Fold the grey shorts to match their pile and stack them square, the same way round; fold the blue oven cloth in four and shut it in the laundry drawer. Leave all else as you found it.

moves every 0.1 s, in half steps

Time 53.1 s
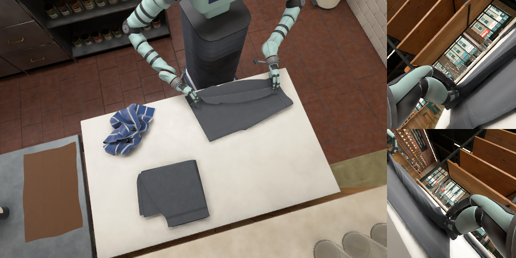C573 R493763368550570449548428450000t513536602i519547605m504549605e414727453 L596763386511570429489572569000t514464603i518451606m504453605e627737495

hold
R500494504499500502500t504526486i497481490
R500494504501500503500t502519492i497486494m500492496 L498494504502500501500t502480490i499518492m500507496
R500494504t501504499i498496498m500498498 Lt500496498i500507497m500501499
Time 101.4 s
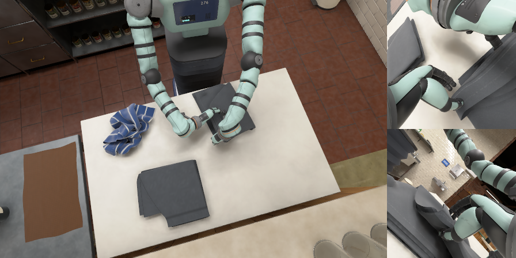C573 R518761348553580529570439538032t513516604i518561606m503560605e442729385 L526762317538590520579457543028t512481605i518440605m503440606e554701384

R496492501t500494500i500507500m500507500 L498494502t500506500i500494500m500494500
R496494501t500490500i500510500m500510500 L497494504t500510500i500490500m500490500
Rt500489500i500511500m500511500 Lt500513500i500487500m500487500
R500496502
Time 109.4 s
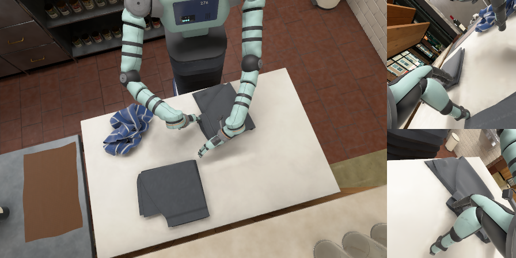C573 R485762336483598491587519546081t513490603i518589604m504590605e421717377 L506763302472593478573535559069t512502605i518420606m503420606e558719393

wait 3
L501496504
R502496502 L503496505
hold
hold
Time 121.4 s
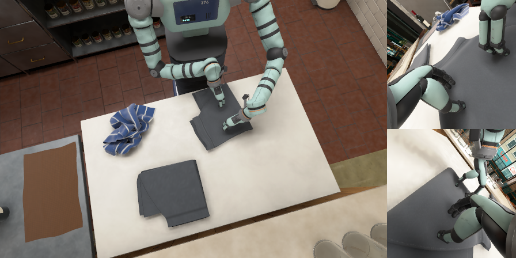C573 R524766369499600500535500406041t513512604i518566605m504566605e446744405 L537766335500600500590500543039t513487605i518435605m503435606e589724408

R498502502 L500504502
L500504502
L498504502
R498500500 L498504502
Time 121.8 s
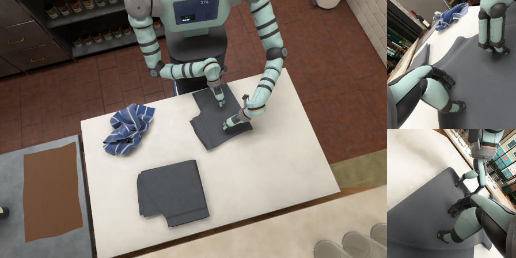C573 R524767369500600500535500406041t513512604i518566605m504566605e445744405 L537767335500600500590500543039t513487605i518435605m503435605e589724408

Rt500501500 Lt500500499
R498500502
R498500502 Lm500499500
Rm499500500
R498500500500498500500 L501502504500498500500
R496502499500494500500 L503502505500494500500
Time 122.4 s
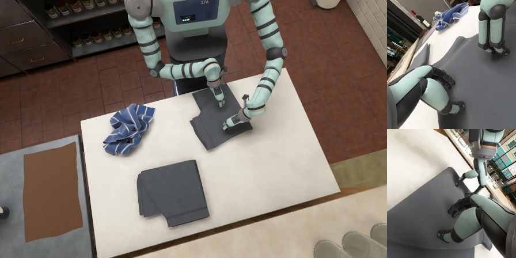C573 R524767369500600500536500407040t513513604i518566605m503566605e445744404 L537767335500600500590500543040t513487604i518435605m503435605e589725409

R494500501500490500500 L505502507500490498500t500500501
R492500501500488500500i500499500m500500501 L509502507500488498500t501500501
R492500499500486500500 L511504508500486500500t501501501
R492502499500484500500 L511504510500486500500
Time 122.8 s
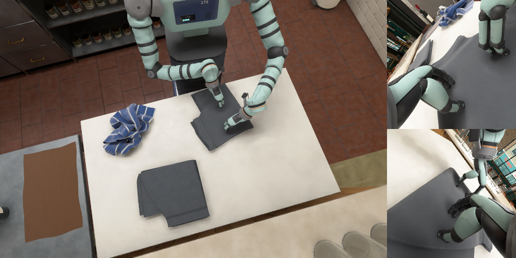C573 R523767368500600499544500410040t513513604i518566605m503566605e441743402 L539767336500600499586500551039t512485604i518434605m503434605e591725411

R492502499502484500500t499500500 L510502512502484500500
R490502499502484500500 L513504510502482498500t501503500m500501500
R490502499500482500500 L512504512500482498500
R488502496500482500500 L512502514500482500500
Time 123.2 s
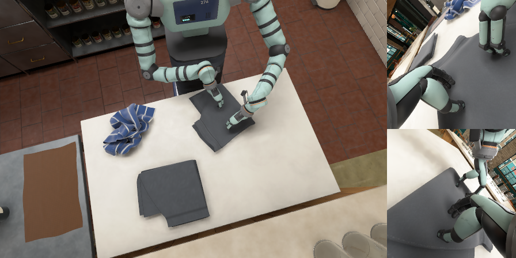C573 R521767368500600499555500417040t513513604i518566605m503565606e437741399 L541767338501600500579500561039t512486604i518434605m503434605e594727415

R488502496502480500500t498499501m500501500 L512504512500480500500
R488502496500478500500 L512504514500478500500t501503501i500502501
R489502494500478500500 L512502516502478500500m500502501
R489502494502478500500t498500500 L512502516502478498500t501504501
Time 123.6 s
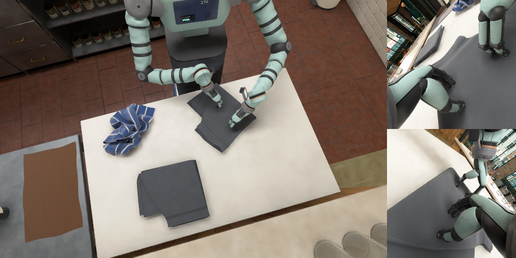C573 R520767367500600499566499425040t513513605i518566605m503566605e431738395 L544767340500600499570500571039t512486605i518434606m503434605e597728419

R489502494502478500500 L510504516500478498500
R489502492500478500500t498500499m500501500 L512504516500476500500t501503500m500501500
R489504492500476500500 L512504518500476500500
R489502492500476500500 L510504518502476498500i500500499
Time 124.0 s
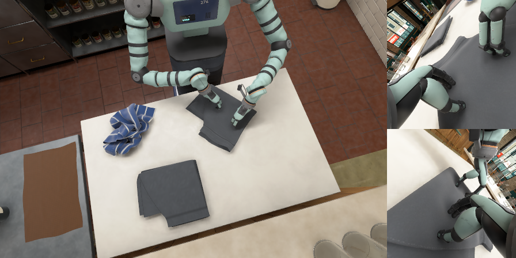C573 R517767365500600500579500439040t512513605i518566605m503566605e426735391 L546767343500600499555501584039t513487605i518435606m504435606e598730424

R489502490500476500500 L508504517502476498500
R489502490500476500500 L507504519500476500500t501503500m500500499
R489502490500476500500 L507502519500476500500
R490504488500476500500t499500500 L505502519500476500500i499500500
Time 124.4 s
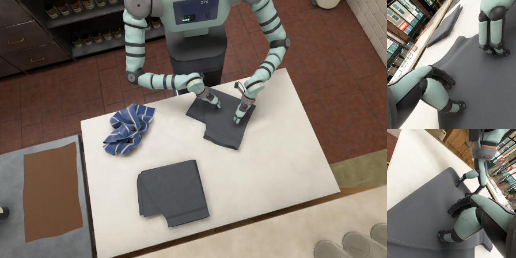C573 R516767363501600500589499454040t512513604i518566605m504566605e422730387 L548767347500600500539500592039t513487605i518435605m504435605e598733428

R490502488500478502500i499499500 L503504519500476500500m500499500
R492502489500478502500 L503504519502476498500
R492504489502478500500 L504504517502478498500t501503500
R492504487502478500500 L502502516500478500500m500500501
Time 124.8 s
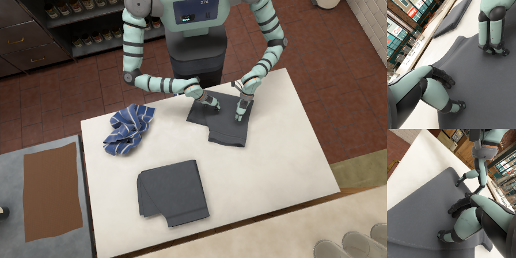C573 R514767361500600500595500470040t512513604i517566605m504566605e420726384 L548767350500600500523500597039t513487605i517435605m504435605e596736432

R494502487500478500500t500499500 L502502516500478500500
R494502489500480500500m500501501 L502504516500478500500
R494504489500482500500 L500504516500480500500i501500500
R494502489500482502500 L500504516502482498500
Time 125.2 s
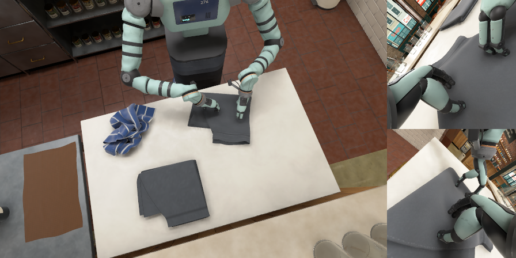C573 R513768358501600500599499485041t513513604i517566605m504566605e420723381 L549767353500600499507501600039t513487604i517435605m504435605e593739435

R496502489500482502500t499500500 L498502514502482498500i501499500
R497504490500484500500i501500500 L498504512500482500500m500499500
R497502492500484500500 L498504512500484500500t500503500
R497502493500486502500 L498502512500486500500
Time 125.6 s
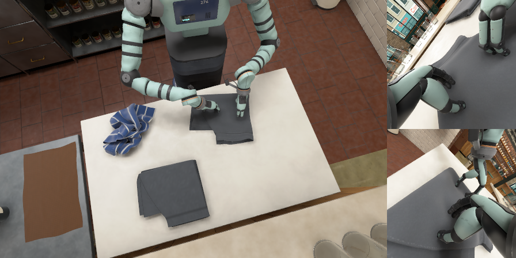C573 R512767356501600500600499496041t513513604i518566605m504566605e420720379 L549767355500600499496501600040t513487604i518434605m504434605e590742437

R497504493500488502500 L498504512502488500500
R497502493500488500500 L498504512502488500500m499500501
R499502496500492500500 L499504508500492500500i499501501
L499504504500496500500
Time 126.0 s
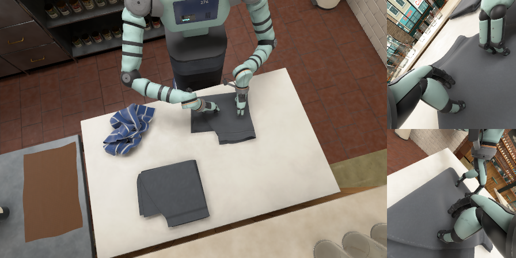C573 R512767355501600500600499505041t513513604i518566605m504566606e421719378 L548767357500600500487500599040t513486604i518434605m504434605e587744439

Lt500504500m499501500
Rm499500500 Li500501500
Ri499499500 Lm500501500
Li500500499
R498502498 L500504502
R499502496 L498504500 B499500501
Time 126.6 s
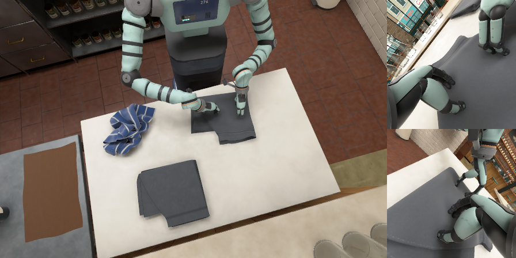C573 R512767354501600500600499506041t513513604i517566605m503566605e421719378 L548767357500600499486501599040t513487604i517435605m503435605e587744439

R497502493i500499500 L497504495 B497500501
R495502491t499500501 L497502492t500503501 B495501501
R494502489 L496502489 B494502502
R494502487 L494504487500502500500 B493501503
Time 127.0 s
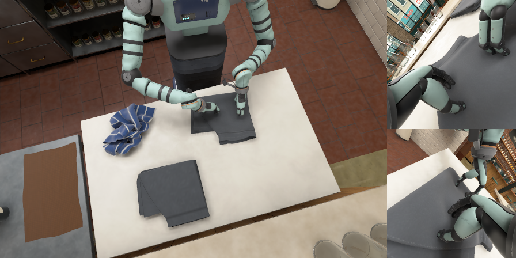C573 R512767354501600500600499506040t512513605i517566605m503566605e422719379 L548767357500600500486500599040t512487605i517435605m503435605e586744439

R492502483500502500500 L494504483m500499500 B492501504
R491502478 L491504478502502500500 B491502504
R490504476500502502500t500499499 L492504476 B489502504
R490504474498502502500 L492502472500502500500i501499501 B488502505
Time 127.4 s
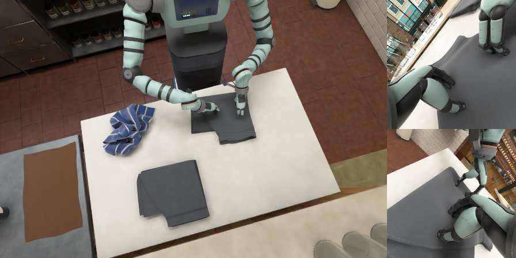C573 R512767354500600500600500506040t513513605i517566605m503566605e423718382 L548767357500600500486500599040t512487605i517435605m503435605e585743439

R488502474498502500500 L488504472t501502500 B488503506
R487502469500504500500m501500500 L489504470500502500500m501499501 B487503506
R489502468i501499500 L490504466500504500500 B485503506
R488502467500502502500t499499500 L488504465500504500500m500498501 B485503506
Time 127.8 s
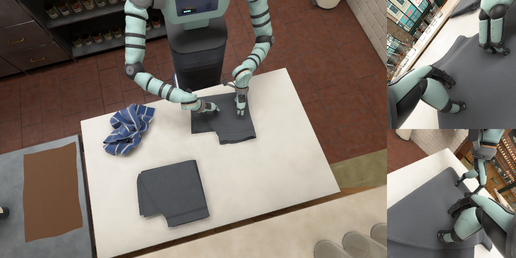C573 R512767354501600500600499506040t513513604i518566605m504566605e426717386 L548767357500600500486500599040t513488605i518436606m504435605e584741441

R486502467500502502500 L486504465 B485503506
R486502465500504500500i500499500m500499500 L487504461500504500500i500498500 B484503507
R486502465 L487504461 B484503507
R485502464498504502500 L485504462500502500500t500501500 B484503507
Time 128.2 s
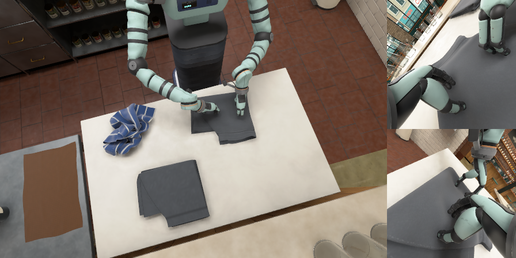C573 R512767354501600500600499506040t513513604i518566605m504566605e429716391 L548767356501600500486500599040t513488605i518436605m504435605e581738442

R485502464i499499500m499500500 L485504462500504500500i500497500m500497501 B484503507
R487502465500502500500 L487504463 B484503506
R487502465500504500500 L488504463500502502500t501500500 B484503506
R487502466 L488504463500502500500 B485503506
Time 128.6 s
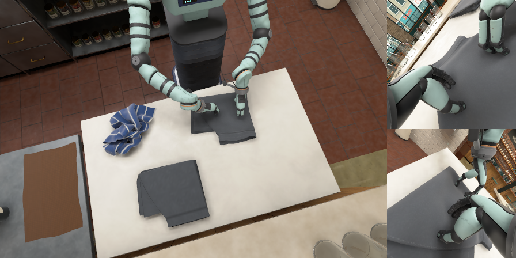C573 R512767354501600500600499505040t513513604i518566605m503566605e433714396 L548767356500600500486500599040t513487605i518435605m503435605e579735444

R487502468500502502500 L487504464500504500500m500497501 B485503506
R487502468500502502500 L487504466i501497500 B486503506
R488502471500504500500 L489504469 B487503506
R490502473 L489504471500502500500 B488503506
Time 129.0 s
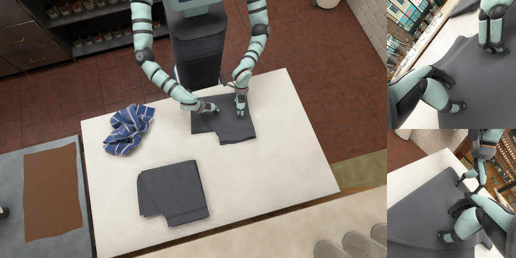C573 R512767354501600500600499505040t513513604i517565605m503566605e437713400 L548767356501600500486500599040t513487605i518434605m503435605e576731446

R490502475498502501500t499500501 L490504473500504500500m500497501 B488502505
R491502477498502501500i500500501 L492504475 B489502504
R490502481 L493504480t500500499 B491502504
R492502482500502500500m500500501 L492504482m500496500 B492501503
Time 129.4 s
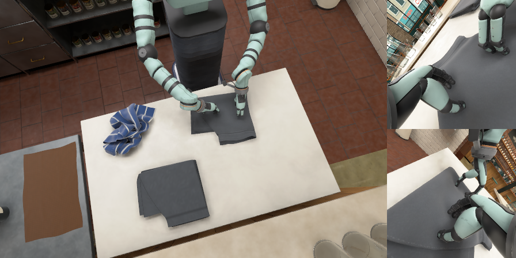C573 R511767354501600500600499506040t512513605i517566606m503566605e441712403 L548767356501600500486500599040t513487604i518434605m503434606e574728447

R496504484i500500499 L494504484499502502500i500499501 B494501503
R494504490 L495504486t500500501m500497500 B495501502
R496504493t500500499 L497504489 B496501501
R497502495 Li500499500
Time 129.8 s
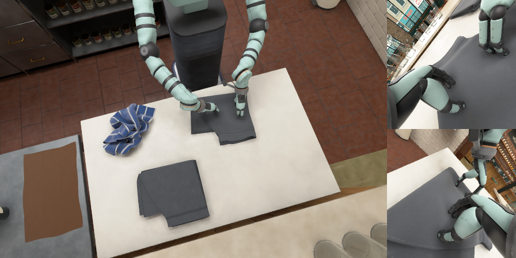C573 R511767354501600500600499506040t512513605i518566605m503566606e443711405 L548767356500600500486500599040t513487604i518434606m503434605e572726448

Lm500498501
Rt500499500
hold
Rm500500499 Li500499500m500498501
hold
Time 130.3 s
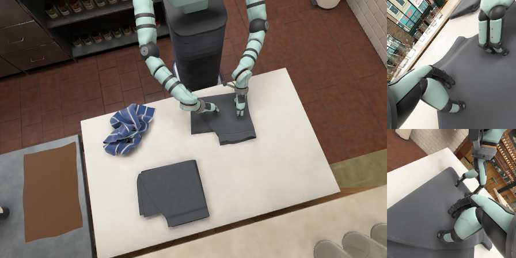C573 R511767353501600500600499506040t513513604i518566605m503566605e443711405 L548767356500600500486500599040t513487605i518434605m503434605e572726448

Ri501500500
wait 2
R500498500 L500498500m500498501
R499500502i500500501m500500501 L500500500
R499502504 L499504504
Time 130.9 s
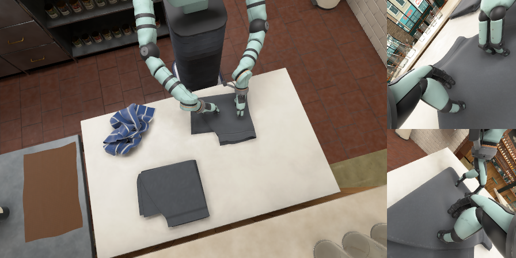C573 R512767353501600500600499506041t513513604i518566605m503566605e443711405 L548767356500600500487500599040t513487605i518434605m503434606e572726448

R498502508i499500501 L497502510
R497502512500498500500 L498502514500498500500
R498502516 L497504518
R497502520500498500500t501500500i500500499 L497502520500498500500t500502500i500501500m500501500
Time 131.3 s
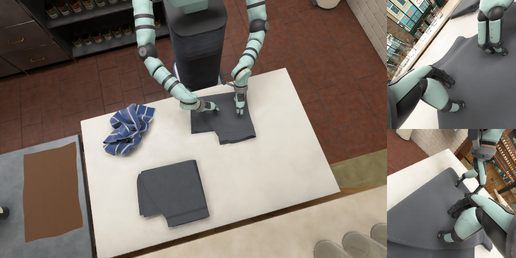C573 R511767355501600499600499506040t512513604i517565606m503566605e441711405 L547767358500600499486501599040t513485605i518433606m503432606e573728450

R496502522500496500500 L498502524
R496502524 L497502526502496501500t500503499i500502499
R496502524502496501500 L497502528502496501500m500502499
R495502526i501501500 L496502530500496500500t500503500
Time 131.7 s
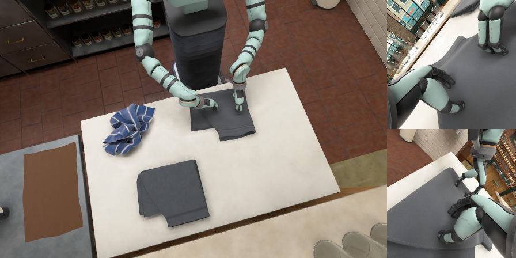C573 R511767359501600500600499509040t512513604i517566605m503566605e437713406 L546767363500600500484500599040t513486604i518434605m503433605e574731453

R497502528499496502500 L496502530500496500500i500502500
R497502528499496502500 L498502531502496501500m500501500
R497502528502496501500m501501500 L498502532502496501500
R497502528502496501500t502500501 L496502532t500502500
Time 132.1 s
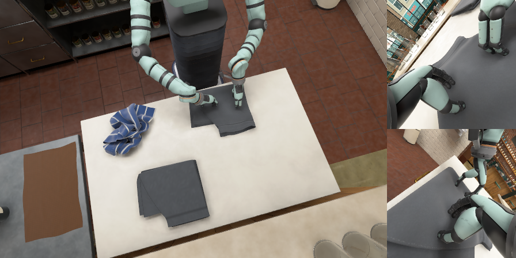C573 R510767365501600499599499511041t512513604i518566605m504566605e433714407 L546767370500600499480501598039t513487604i518435605m503434605e574735458

R496504530500496500500 L496502532500496500500
R496502530500496500500 L496502532t500502501
R495502528502496501500t502500500i500500501 L496502532502496501500i500501501m500501501
R497504528502496501500 L496502532502496501500
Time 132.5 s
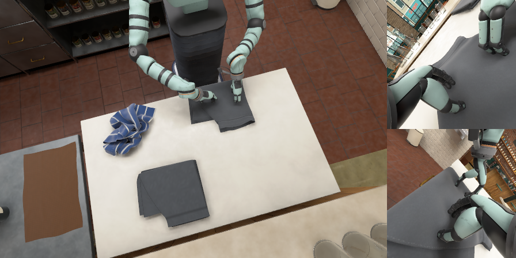C573 R509767370501600499599499514040t513513605i518566605m504566605e429716408 L545767375500600499478501598039t513487605i518435605m503435605e574739463

R497502526500496500500m499500500 L496502530
R496502524500496500500 L497504528500496500500
R496504524502496501500 L497502526t500503500i500500499
R498504522 L498502524502498501500
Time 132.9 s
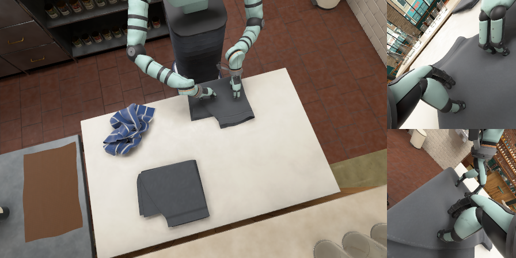C573 R508767375501600500599499517040t513513605i518566606m503566605e426716409 L544767381500600499476501597039t513487605i518435605m503435606e573741467

R499502520 L496502522502498501500
R498502516500498500500t501500499i500500499 L497504520
R498502514500496500500 L497502518500498500500
R499502512 L499502512i500500501m500500499
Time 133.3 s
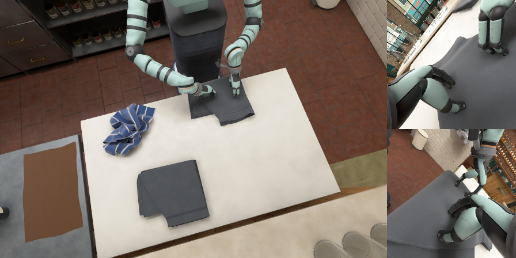C573 R508767377501600499598499518040t513513604i518566605m503566605e424717410 L543767385500600499474501597039t513487605i518435605m503435606e573743470

hold
hold
Li500499500
Rt501500501m501501501
Ri500500501 Lm500500501
hold
hold
Lt500502499
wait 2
Rm500501500 Lt499502500
hold
Lt499503501i501499500m500499500
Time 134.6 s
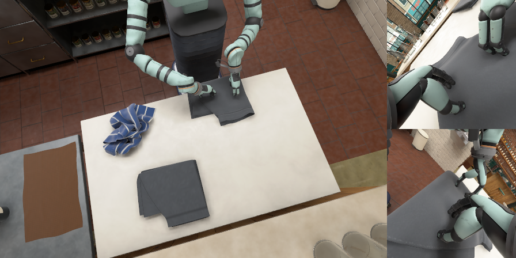C573 R508767378501600500598499518040t513513605i518566606m504566605e424717410 L543767385500600499474501597040t513487604i518435605m503434605e573743471

R499492504501504502500i500501499 L501490504
R498474506501512504500m499501500 L500474506t500503501
R498466508499516502500t501499500i500502499m499502500 L502466509i500498500m500498500
R496466509500518500500t500499500i500501500m500501500 L501466511m500499500
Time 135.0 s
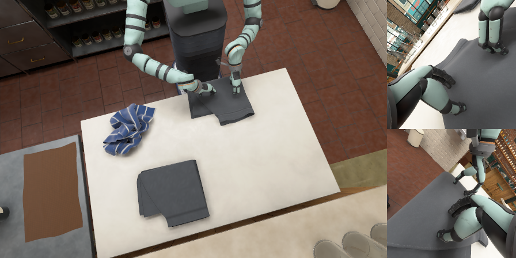C573 R508764378500600500599500513041t514513605i518566605m503567605e422715410 L543764385500600499474501597043t512490605i518434605m503434605e572744470

R493472511500520500500t499498500i500501501 L501472513t500499500m500499500
R493478513501522498500t499499500 L502478515498500499500m500499500
R490482514499522496500t499498500i500501500m500501500 L504482518494502498500t501500500i499499500m500498500
R488484515498524493500t500499500 L503484521492502498500m500499500
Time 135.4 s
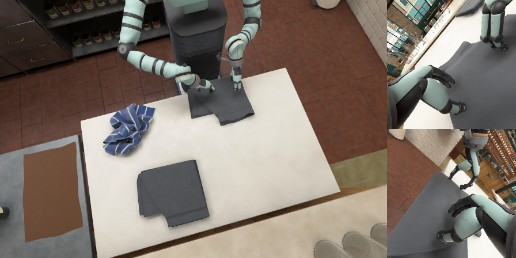C573 R506759380501600499600499495044t513511605i518568606m504568605e416713411 L544758388500600497475503597045t512490605i518432605m503432605e572744472

R487484519497526489500t500497500i500502500m500503500 L503486528490502497500t500502500i500498500m500498500
R486486523497526487500t500499500i500501500m500501500 L502486532486504496500t500501500i500499500m500499500
R483486524496526484500t500497500i500503500m500503500 L503486534485506496500t500503500i500497500m500497500e532504535
R481488526494526482500t500499500i500501500m500500499 L505488536481506495500t500501500i500499500m500499500
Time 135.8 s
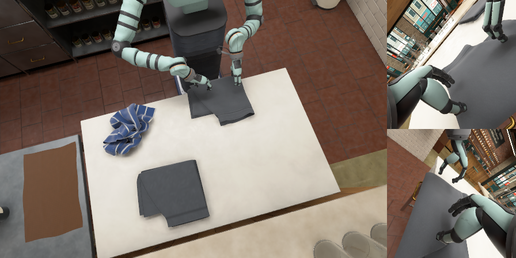C573 R503756385511599496596489475048t513509605i518570605m503570605e407716416 L544755394503599487478513597048t513491605i518430605m503430605e576746479

R482490528493526480500t500496500i500504500m500504500 L506490539478504496500t500504500i500496500m500497500
R480490528493528480500t500499500i500501500m500501500 L506492541478506496500t500501500i500499500m500499500
R480492528491526479500t500496500i500504500m500504500 L504494540478506496500t500504500i500496500m500496500
R482494528489526478500t500499500i500501500m500501500 L502494538476506496500t500501500i500499500m500499500
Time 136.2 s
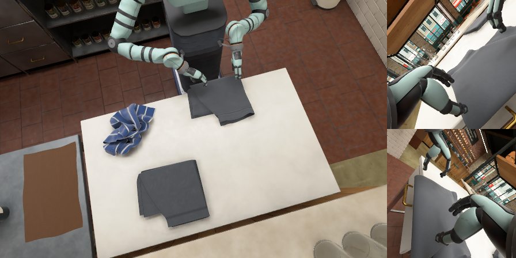C573 R499754390524596487586472457053t513507605i518572605m503572605e399724429 L546754402505595471482530594053t513493605i518428606m503428605e584747491

R482498528489526478500t500496500i500504500m500504500 L503496536476506496500t500504500i500496500m500496500
R485500527489524480500t500498500i500501500m500501500 L503498534478506496500t500502500i500499500m500499500e538488545
R485502527488522482500t500496500i500504500m500504500 L502502532478506496500t500504500i500496500m500496500
R485506527486522482500t500498500i500501500m500501500 L502506532478506496500t500502500i500498500m500498500
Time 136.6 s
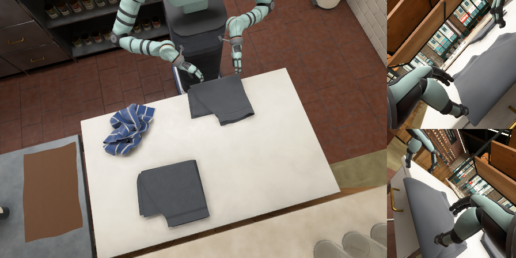C573 R495753395535590474571456445059t513504605i518575605m503575605e396736448 L546754409506589454488546588059t513497605i518425606m503425605e591744501

R485508527484522483500t500496500i500503500m500504500 L501508533478508498500t500504500i500497500m500496500
R484512529484520483500t500498500i500501500m500501500 L501510533478508498500t500502500m500498500
R486516529482520483500t500497500i500503500m500503500 L502514530478508498500t500503500i500497500m500497500
R487518526481520485500 L503518528478506498500
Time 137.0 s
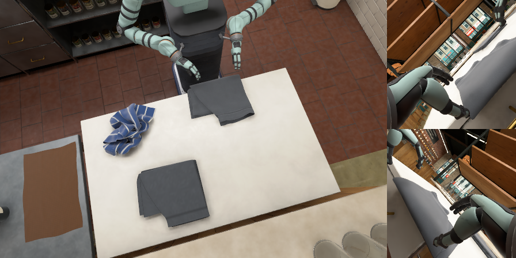C573 R492755400541582460558443442065t513501605i518578605m503578605e400744472 L546755415505581441493559580065t513500605i518422606m503422605e596741513

R488520522481518487500t500497500i500503500m500503500 L502518525478506498500t500502500i500498500m500498500e508488539
R490520520481518487500t500499500 L501518521478506498500t500502500i500498500m500498500
R493522517481516487500t500498500m500502500 L502520517480506499500
R493522513483514487500i500501500 L502522515482504499500
